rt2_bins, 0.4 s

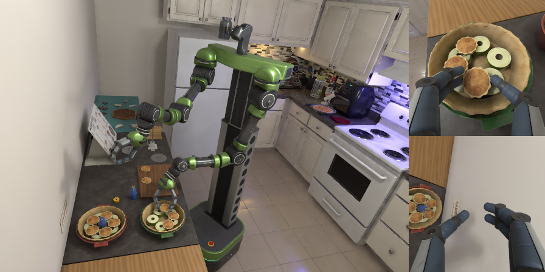R 865 49 1281, 88 1 -48, 48 -6 87, 26, tips 0 -22 145, 12 21 147, -12 21 146. L 633 112 922, 47 53 -71, 66 -74 -12, 48, tips 0 34 145, 12 -30 147, -12 -33 146. Camera 1327 875 1916, -68 -56 -47, -68 72 13

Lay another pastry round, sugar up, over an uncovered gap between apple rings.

0 128 128 128 128 128 128 201 128 128 128 128 128 128 128 128 128 128 128 123 128 128 128 157 128 131 128 128 128 128 128 125 128
